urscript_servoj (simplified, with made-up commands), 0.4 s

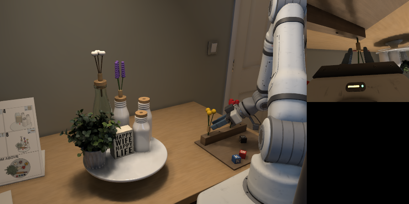R joints 48 34 131 82 52 -160, 458 -178 104, 61 49 -62, -62 78 1, 34. Torso joints 561. Base. Camera -209 559 591, 79 -49 -37, -53 -85 0
servoj([0.8321, 0.5951, 2.2843, 1.4273, 0.9102, -2.8002])
rq_move(176)
set_torso([0.561])
set_base([0.000, 0.000, 0.0000])

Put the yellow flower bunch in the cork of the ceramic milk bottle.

servoj([0.7773, 0.6433, 2.2752, 1.5117, 0.8936, -2.8483])
